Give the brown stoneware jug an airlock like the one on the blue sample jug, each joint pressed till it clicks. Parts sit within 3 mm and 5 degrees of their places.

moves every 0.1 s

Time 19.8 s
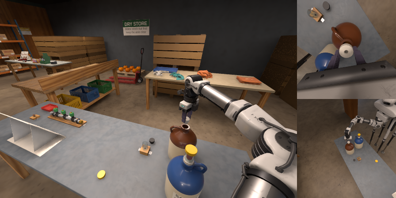C528 R553609380500600500578500562041e576560293

R504506498
R503509499
R501510499
R500510500
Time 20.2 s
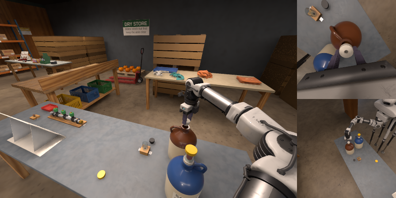C528 R554612379500600500578500562041e577562292

R500510500
R500509500
R500508500
R500508500
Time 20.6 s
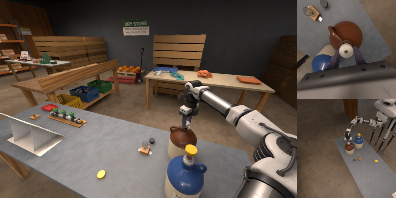C528 R554616379500600500578500562041e577564292

R500509500
R500510501
R500513501
R500513501
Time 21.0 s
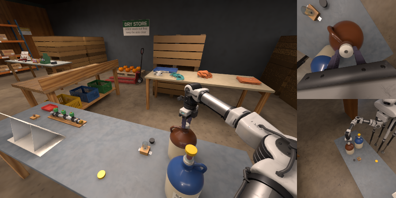C528 R554619379500600500578500562041e578565292

R501514501
R501516501
R501515501
hold
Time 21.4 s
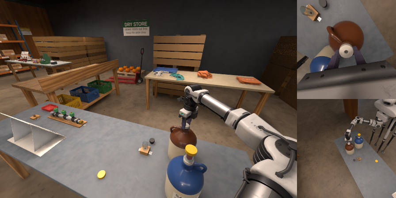C528 R554620380500600500578500562041e578566293

R501511501
R501506501
R501503501
R500499501
R500498501
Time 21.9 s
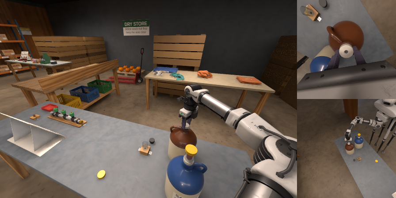C528 R554620379500600500578500562041e578566292

hold
hold
R500500500
hold
hold
hold
R500500500500500500514
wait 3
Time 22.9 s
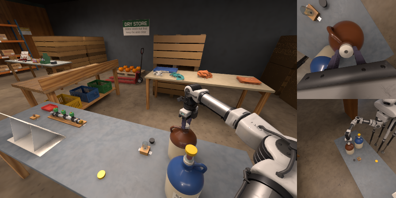C528 R554620379500600500578500562041e578566292

hold
hold
R500495500
R500483500
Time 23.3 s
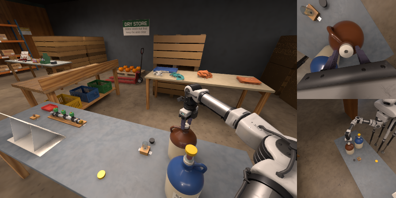C528 R554619379500600500578500562055e578565292

R498471503500500499503
R495464510
R492463518
R490467525
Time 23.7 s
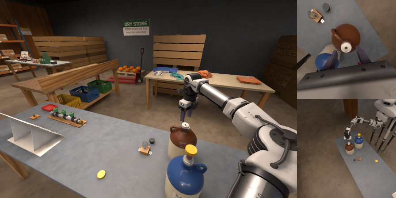C528 R552605383501600500579500562058e573559296

R488472528
R488478528500501500500
R490483524
R492488519
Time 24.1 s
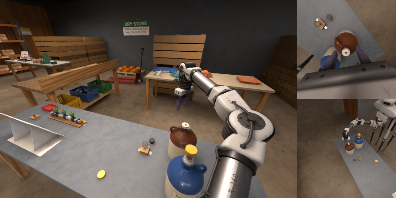C528 R548595395500600499579500561058e561556308

R494491514
R497496507500500500500
R500499502
hold
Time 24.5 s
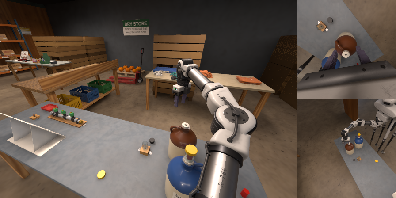C528 R546593398500600499579500561058e556556311

hold
B499501500
B496505500
B492512500
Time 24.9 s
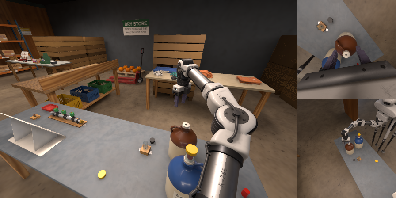C528 R546593398500600500579500561058e556555311

B487520500
R498499500 B482527500
B477533500
B475537500
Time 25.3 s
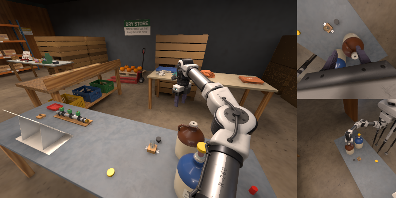C528 R546593398500600500579500561058e558555312

B473539500
B472540500
B472540499
B474539499
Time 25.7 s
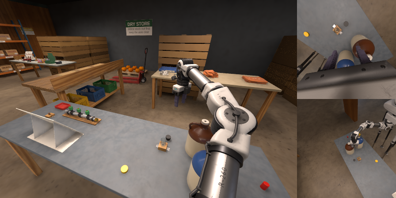C528 R546593398500600500579500561058e559556312

B476536500
B478531500
B482525500
B487519500
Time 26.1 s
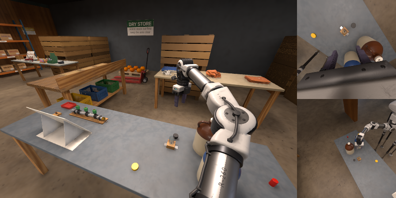C528 R546593398501600500579500561058e558556312

B492512500
B496505500
hold
hold
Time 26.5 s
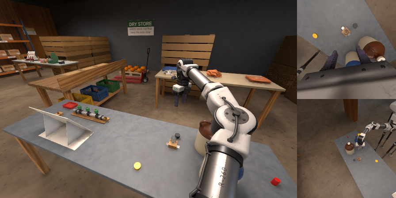C528 R546593398500600500579500561058e556555311

hold
hold
hold
hold
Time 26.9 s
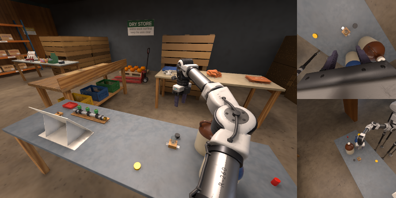C528 R546593398500600500579500561058e556556311

R500513500
R500528501
R500540501
R500545502
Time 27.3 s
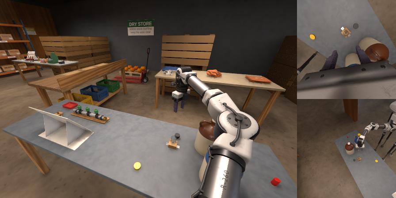C528 R546603399500600500579500561058e559560311

R499549501
R500550501
R500551502
R500551502
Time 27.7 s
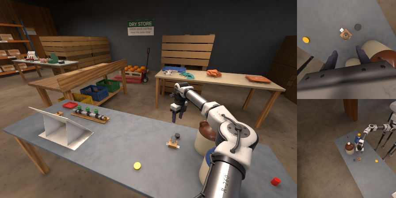C528 R546627399500600499579500561058e563570311

R500550501
R500548500
R500542500
R500536501
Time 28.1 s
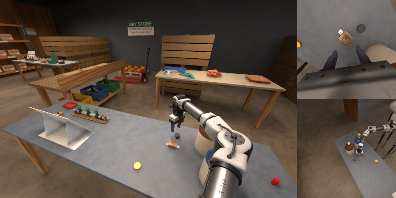C528 R546644399500600499579500561058e565579311

R500528501
R500522500
R500512500
hold
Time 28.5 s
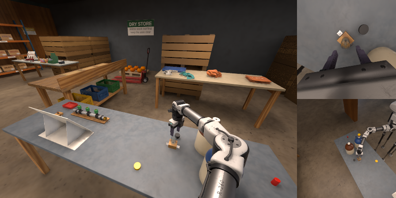C528 R546654399500600499579500561058e564584312

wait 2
R500500500
R500502500
R499509499
R498518498
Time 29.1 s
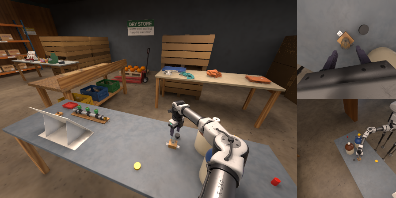C528 R546655399500600500579500561058e565585312

R498524498
R499525499
R500524500
R500522500
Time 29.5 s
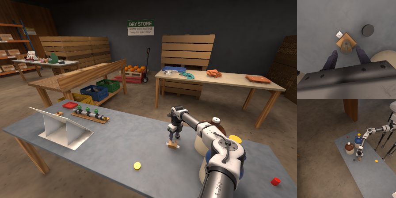C528 R545665399500600499579500561058e564590312

R499519500
R500513500
R500507500
hold
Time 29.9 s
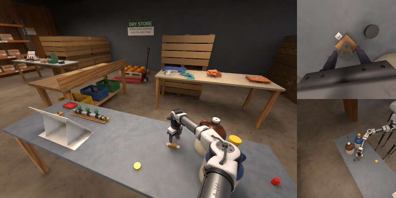C528 R545671399500600499579500561058e564593312

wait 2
R500500500500500500460
R500500500500500500460
R500500500500500500460
hold
R500500500500500500460
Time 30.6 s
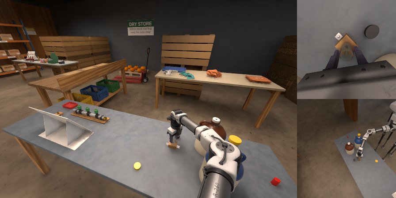C528 R545671399500600500579500561039e563593312

R500500500500500500461
hold
hold
R500491500
R500477500
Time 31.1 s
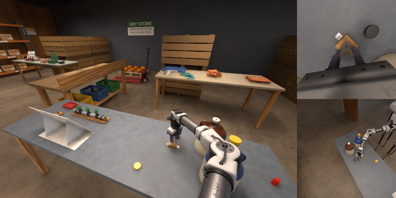C528 R545670399500600500579500561037e564592312

R500462500
R498452499500500500500
R496446498
R495444497
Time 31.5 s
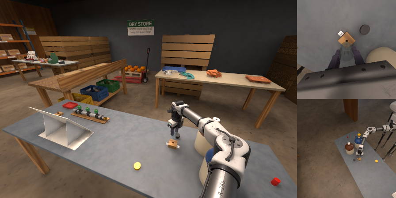C528 R544651398500600500579500561037e565582311

R494444497
R493444497
R492444497
R492444496
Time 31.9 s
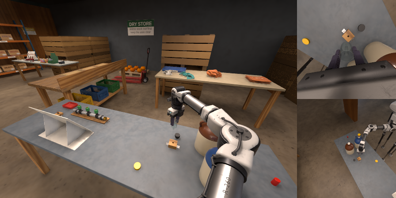C528 R542627397500600500579500561037e564570310

R493444496
R493444497
R493445497500499500500
R492446496
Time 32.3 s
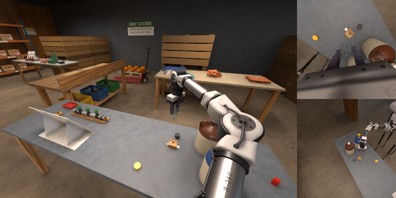C528 R539603396500600500579500562037e560559309

R493449496
R494454497
R495462498
R496471498
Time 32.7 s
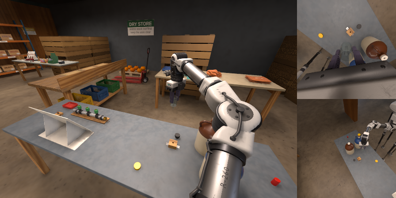C528 R536584395500600500578500562037e554550310

R498482499
R499492500
hold
R500500500
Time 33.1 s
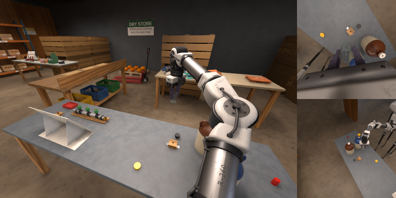C528 R535579394501600500579500562037e552548310

hold
B501498500
B502495500
B504490500
B506484500
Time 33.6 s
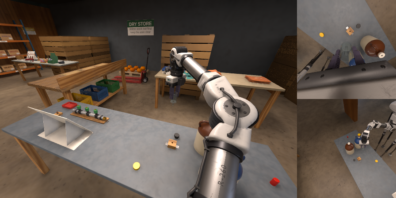C528 R535579394501600500579499562037e553548310

B508478500
B509473500
B511469501
B512465501
